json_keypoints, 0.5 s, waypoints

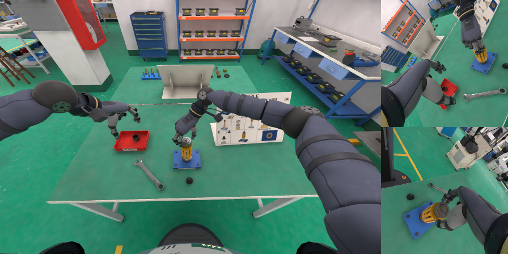R 498 18 181, -1 1 -100, -55 84 1, 53, tips 15 13 125, 24 80 125, 6 81 125, -10 40 66, -22 39 60. L 466 239 309, 0 0 -100, -87 49 0, 80, tips 15 1 125, 24 -94 126, 6 -94 125, -10 -41 67, -21 -39 60. Base. Head 0 48. Camera 129 0 684, 67 0 -74, 0 -100 0
{"right": {"points": [498.7, 17.7, 301.0, 517.8, -12.0, 180.7, 477.8, 48.8, 181.4], "thumb": [15.0, 12.7, 124.5], "index": [24.1, 80.1, 125.5], "middle": [6.3, 80.8, 125.4], "ring": [-10.1, 40.2, 66.0], "little": [-21.6, 38.9, 59.7]}, "left": {"points": [466.1, 238.6, 429.3, 422.2, 263.6, 309.5, 509.6, 214.0, 309.2], "thumb": [15.3, 1.2, 124.5], "index": [24.2, -94.2, 125.8], "middle": [6.4, -94.4, 125.2], "ring": [-9.7, -40.5, 66.5], "little": [-21.0, -38.7, 59.9]}, "base": [0.0, 0.0, 0.000], "head": [0.001, 0.837]}

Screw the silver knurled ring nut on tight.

{"right": {"points": [497.0, 19.6, 300.5, 533.3, 21.8, 180.5, 460.5, 17.0, 180.5], "thumb": [15.1, 12.6, 124.5], "index": [24.1, 81.1, 125.4], "middle": [6.4, 81.6, 125.3], "ring": [-10.2, 40.2, 65.4], "little": [-21.4, 38.8, 59.7]}, "left": {"points": [466.1, 239.0, 429.2, 422.2, 264.0, 309.3, 509.6, 214.4, 309.1], "thumb": [15.4, 1.1, 124.6], "index": [24.2, -94.4, 125.8], "middle": [6.3, -94.5, 125.2], "ring": [-9.7, -40.6, 66.6], "little": [-21.2, -39.1, 59.5]}}
